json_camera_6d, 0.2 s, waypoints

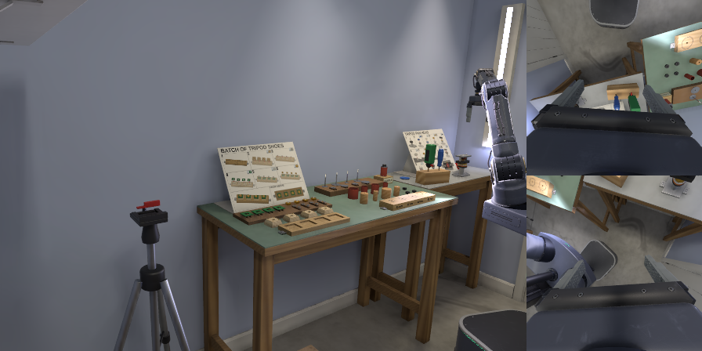R 1412 -277 2053, -41 88 25, 47 -3 88, 110. L 1109 -287 2033, -2 97 23, -97 4 -24, 110. Base. Camera 548, 2 -97 -23
{"right": {"position": [1.412, -0.277, 2.053], "rotation": [-0.782, -0.481, 0.396, 0.468, -0.035, 0.883], "gripper": 0.110}, "left": {"position": [1.109, -0.287, 2.033], "rotation": [0.239, 0.225, -0.945, -0.971, 0.037, -0.237], "gripper": 0.110}, "base": [0.000, 0.000, 0.000]}

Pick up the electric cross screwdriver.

{"right": {"position": [1.352, -0.232, 2.080], "rotation": [-0.839, -0.544, 0.012, 0.097, -0.128, 0.987], "gripper": 0.110}, "left": {"position": [1.108, -0.287, 2.033], "rotation": [0.239, 0.226, -0.944, -0.971, 0.037, -0.237], "gripper": 0.110}, "base": [0.000, 0.000, 0.000]}
